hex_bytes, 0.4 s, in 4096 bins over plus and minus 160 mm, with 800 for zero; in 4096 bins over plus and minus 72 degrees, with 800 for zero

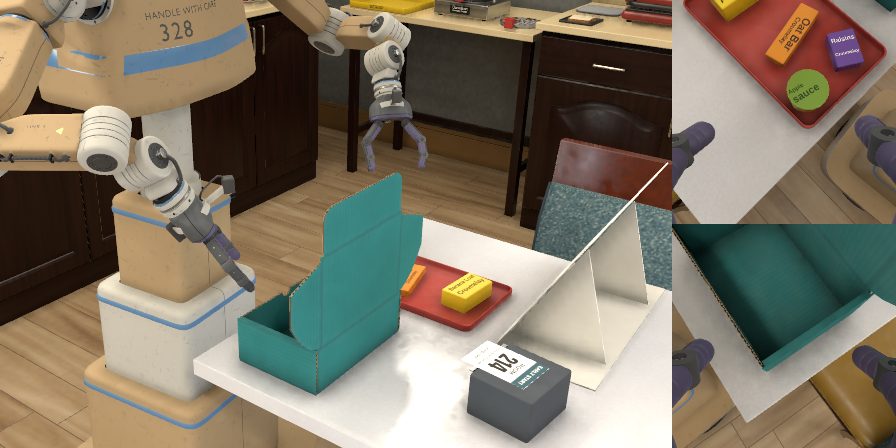R -144 625 1186, 56 81 18, 30 0 -95, 92, tips 0 -55 146, 0 54 147. L 139 625 1669, 12 81 -58, -98 0 -20, 93, tips 0 55 146, 0 -54 147. Base. Camera 816, 1 42 91, 100 -2 0

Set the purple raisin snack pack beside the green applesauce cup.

80B7F78038008008004598008008008008008007F67F77FD80080080044F8008008008008008009F4C97796
